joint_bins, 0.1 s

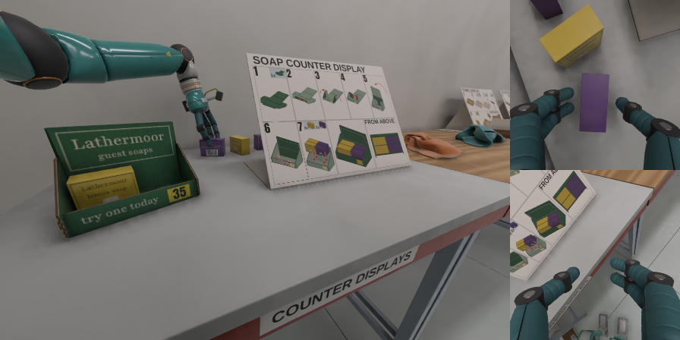R joints 87 83 -58 136 -114 61 -7, 480 -148 133, 55 33 -77, 11 -94 -33, 42, tips 0 -30 146, 12 29 147, -12 29 147. L joints 66 71 -26 63 -94 92 -146, 582 462 54, 15 -24 -96, -85 -52 0, 57, tips 0 38 146, 12 -37 147, -12 -37 146. Torso joints 431. Base. Head 32 21. Camera 182 49 156, 80 49 -35, 52 -85 0

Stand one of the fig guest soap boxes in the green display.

128 128 128 128 128 128 128 85 128 128 128 128 128 128 128 128 128 128 128 128 128 128 128 128 98 128 126 128 128 130 128 128 130 128 128 128 128 128 128 128
